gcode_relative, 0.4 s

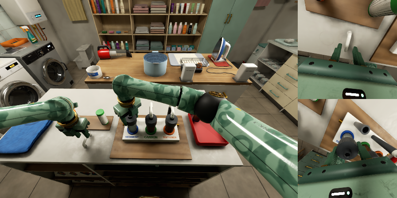R 436 91 138, 0 -1 -100, 71 -70 1, 57. L 381 329 76, 0 0 -100, -1 -100 0, 35. Base. Head 0 45. Camera 124 1 590, 71 1 -71, 1 -100 0

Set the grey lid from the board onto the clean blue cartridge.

T1 G91 G1 X-0.2 Y0.2 Z0.8 A0.2 B-0.1 C-51.3 S47.2
